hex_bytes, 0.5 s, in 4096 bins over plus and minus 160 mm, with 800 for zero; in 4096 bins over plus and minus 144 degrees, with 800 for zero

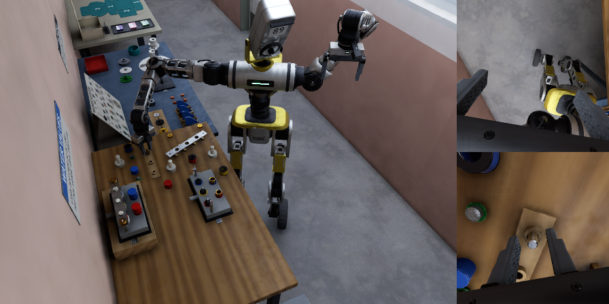R -432 1204 1260, 0 100 0, 59 0 80, 34. L 389 716 1123, 0 100 0, -99 0 14, 110. Base. Camera 2097, -2 70 72, 100 3 0

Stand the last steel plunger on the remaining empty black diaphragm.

803802771800800800FFF800800800800800800000800800800
